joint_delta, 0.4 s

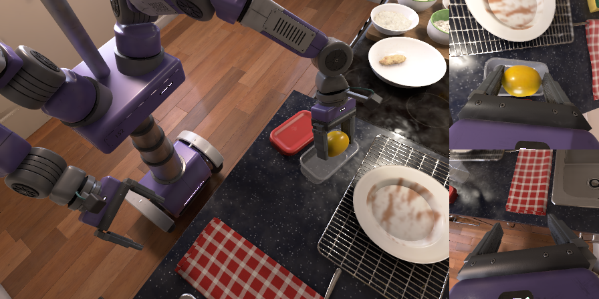R joints 12 13 -12 136 121 17 16, 443 -255 140, 65 21 -73, 30 -95 -1, 94. L joints -19 66 -51 63 62 48 122, 690 158 105, 43 -28 -86, -34 -93 13, 79. Torso joints 338. Camera 698 -237 685, -35 35 -87, 80 59 -9

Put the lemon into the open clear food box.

L513517519504513476479497
